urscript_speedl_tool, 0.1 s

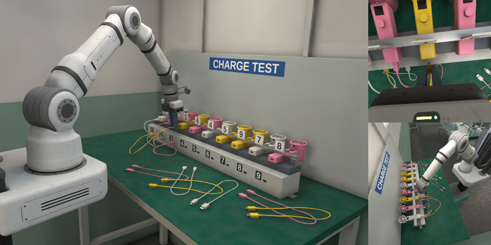R -37 349 1395, 12 99 9, 58 1 -81, 11. Base. Camera 472, 1 23 97, 100 -2 0

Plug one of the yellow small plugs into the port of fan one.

speedl(in_tool([0.001, 0.000, 0.005, 0.00, 0.00, 0.00]), a=5)
rq_move(255)
set_base([0.000, 0.000, 0.00])
